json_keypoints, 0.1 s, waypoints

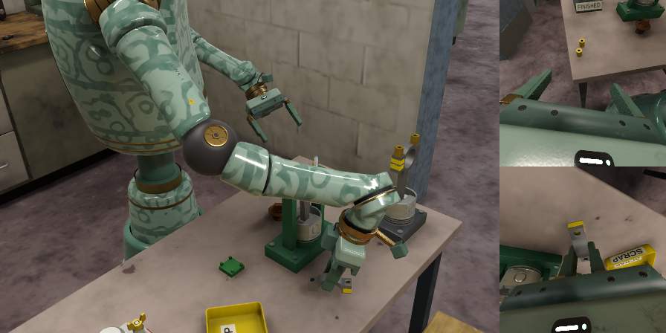R 390 -441 860, -32 4 -95, -18 -98 1, 21. L 346 169 875, 47 -67 -57, -87 -44 -20, 110. Base. Camera 249 -1158 1555, 0 86 -52, 100 -2 -4
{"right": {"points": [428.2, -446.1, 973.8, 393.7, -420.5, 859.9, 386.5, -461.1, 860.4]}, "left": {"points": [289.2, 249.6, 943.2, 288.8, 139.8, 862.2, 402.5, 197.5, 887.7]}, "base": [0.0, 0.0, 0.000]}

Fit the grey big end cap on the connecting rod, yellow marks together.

{"right": {"points": [421.1, -446.0, 1014.4, 393.3, -427.8, 898.7, 385.3, -446.4, 899.4]}, "left": {"points": [289.1, 250.1, 943.1, 288.7, 140.3, 862.0, 402.4, 198.0, 887.6]}}
